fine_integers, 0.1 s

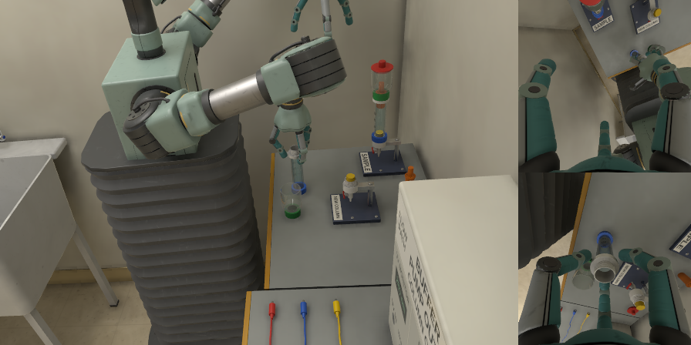R 343 -32 129, 0 0 -100, 98 -21 0, 47, tips 0 -31 147, 28 16 147, -27 16 147. L 447 97 409, 0 0 -100, 0 -100 0, 142, tips 0 82 147, 71 -41 147, -71 -41 147. Base. Camera 306 -1057 844, -5 80 -60, 99 -3 -12
34333,-3219,12893,-24439,-19741,53,4670,0,-3053,14676,2782,1606,14658,-2721,1567,14653,44676,9716,40920,31416,2,-36,14210,0,8201,14657,7107,-4108,14653,-7108,-4105,14653,0,0,0

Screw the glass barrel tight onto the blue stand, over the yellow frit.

34352,-3219,11304,-24445,-19737,25,3857,0,-2561,14676,2388,1361,14658,-2327,1370,14653,44659,9696,40929,31430,0,-28,14210,0,8202,14656,7108,-4109,14652,-7109,-4105,14653,17,2,2
